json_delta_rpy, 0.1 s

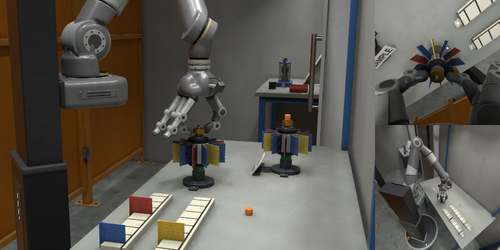R 289 -278 1009, 0 0 -100, -100 -9 0, 38, tips 0 -32 158, 30 122 159, 0 29 160, -30 120 162. Base. Camera -358 -1433 1296, 46 87 -20, 88 -47 0

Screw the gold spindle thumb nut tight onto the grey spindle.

{"arm": {"position": {"x": 0.1, "y": -0.2, "z": -0.5}, "rotation": {"roll": 0.0, "pitch": 0.0, "yaw": 12.0}, "ring": {"ring_x": 0.0, "ring_y": 3.4, "ring_z": -2.1}}}
